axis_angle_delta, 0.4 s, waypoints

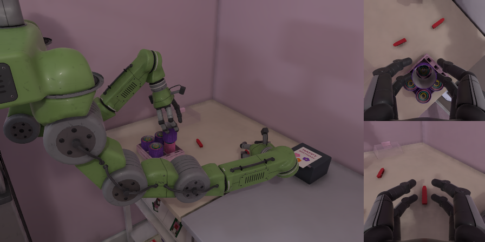R 721 -141 50, 42 81 -41, 89 -46 0, 30, tips 18 -24 146, 18 23 146, -18 22 146, -18 -23 146. L 485 47 142, 23 -24 -94, -72 -70 0, 50, tips 18 33 147, 18 -33 147, -18 -33 146, -18 33 147. Base. Camera -31 -724 654, 51 72 -47, 81 -58 1

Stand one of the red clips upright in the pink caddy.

right position: 0.0 0.1 -1.9; rotation: -0.69 0.37 -0.62 0.2; gripper: 3.3; thumb: 0.0 -0.1 0.1; index: 0.0 0.2 0.1; middle: 0.0 0.2 0.1; ring: 0.0 -0.1 0.1
left position: 0.0 0.1 -5.0; gripper: 5.0; thumb: 0.0 0.0 0.0; index: 0.0 0.0 0.0; middle: 0.0 0.5 -0.1; ring: 0.0 -0.4 -0.1
base: 0.0 0.0 0.0
